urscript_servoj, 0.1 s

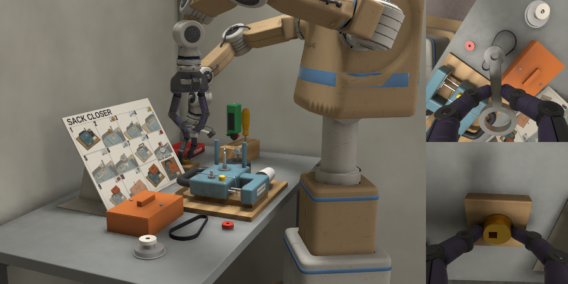R joints 79 47 -117 83 -47 -17 64, 431 -422 21, 22 -12 -97, 48 88 0, 34, tips 0 -26 146, 0 25 147. L joints 111 7 -114 83 -71 23 -3, 429 127 243, 0 0 -100, 98 21 0, 6, tips 0 11 145, 0 -12 146. Torso joints 600. Base. Camera 467 1415 512, -7 -97 -23, -100 8 0
servoj([1.3703, 0.8268, -2.0482, 1.4447, -0.8133, -0.2990, 1.1096]) # right
rq_move(186) # right
set_thumb([0.000, -0.026, 0.146]) # right
set_index([0.000, 0.025, 0.147]) # right
servoj([1.9460, 0.1237, -1.9973, 1.4424, -1.2352, 0.4080, -0.0497]) # left
rq_move(243) # left
set_thumb([0.000, 0.011, 0.145]) # left
set_index([0.000, -0.012, 0.146]) # left
set_torso([0.600])
set_base([0.000, 0.000, 0.0000])

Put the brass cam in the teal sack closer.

rq_move(224) # right
set_thumb([0.000, -0.010, 0.141]) # right
set_index([0.000, 0.003, 0.139]) # right
rq_move(255) # left
set_thumb([0.000, -0.019, 0.126]) # left
set_index([0.000, 0.032, 0.114]) # left
set_base([0.000, 0.000, -0.0003])
